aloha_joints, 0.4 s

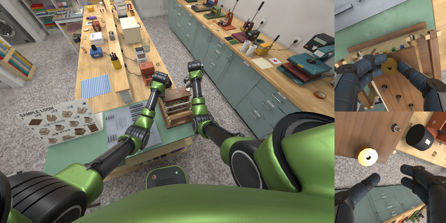R joints 5 33 82 -20 -110 -47, 723 -296 247, 56 9 -83, 62 62 48, 33, tips 0 -25 145, 12 25 147, -12 25 147. L joints -28 36 75 -9 -73 -168, 658 -74 224, -3 2 -100, 96 -27 -3, 17, tips 0 18 145, 12 -14 146, -12 -17 147. Torso joints 768. Base. Camera 102 -13 899, 51 -9 -85, -17 -99 0
[-0.497, 0.622, 1.303, -0.151, -1.270, -2.925, 0.13, 0.000, 0.018, 0.145, 0.012, -0.014, 0.146, -0.012, -0.017, 0.147, 0.091, 0.573, 1.437, -0.354, -1.922, -0.822, 0.26, 0.000, -0.025, 0.145, 0.012, 0.025, 0.147, -0.012, 0.025, 0.147, 0.768, 0.000, 0.000, 0.000]

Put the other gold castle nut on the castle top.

[-0.497, 0.623, 1.298, -0.151, -1.268, -2.925, 0.02, 0.000, 0.003, 0.140, 0.012, -0.002, 0.141, -0.012, -0.002, 0.141, 0.115, 0.514, 1.542, -0.036, -1.924, -0.080, 0.26, 0.000, -0.025, 0.145, 0.012, 0.024, 0.147, -0.012, 0.025, 0.147, 0.768, 0.000, 0.000, 0.000]
